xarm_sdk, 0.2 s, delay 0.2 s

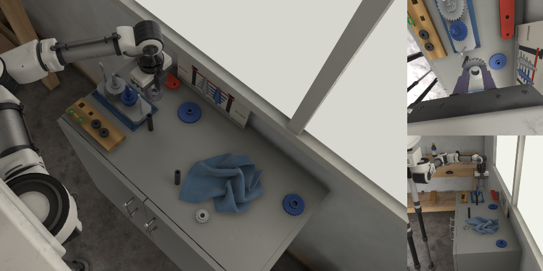R 668 160 172, 0 0 -100, 100 2 0, 27. Base. Camera 292 -294 1081, 37 25 -90, 67 -73 7
arm.set_servo_cartesian([668.5, 160.1, 172.2, 179.7, 0.0, 90.9])
arm.set_gripper_position(212)
base.move(0.0, 0.0, 0.0)

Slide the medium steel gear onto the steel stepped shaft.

arm.set_servo_cartesian([648.1, 255.1, 204.8, 179.9, -0.2, 91.0])
arm.set_gripper_position(0)
